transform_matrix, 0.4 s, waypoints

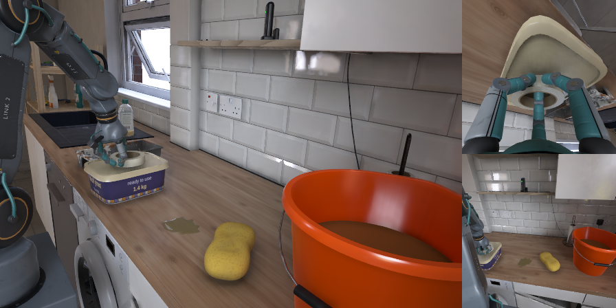R 410 266 125, 22 17 -96, -14 98 14, 16, tips 0 -14 146, 12 7 145, -17 9 147. Camera 71 -705 461, 61 73 -29, 78 -63 5
matrix: -0.965 -0.144 0.221 0.410 -0.107 0.980 0.170 0.266 -0.241 0.141 -0.960 0.125; gripper: 0.016; thumb: 0.000 -0.014 0.146; index: 0.012 0.007 0.145; middle: -0.017 0.009 0.147

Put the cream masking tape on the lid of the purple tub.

matrix: -0.964 -0.144 0.222 0.409 -0.109 0.980 0.164 0.266 -0.241 0.134 -0.961 0.124; gripper: 0.037; thumb: 0.000 -0.029 0.146; index: 0.024 0.014 0.146; middle: -0.027 0.015 0.147
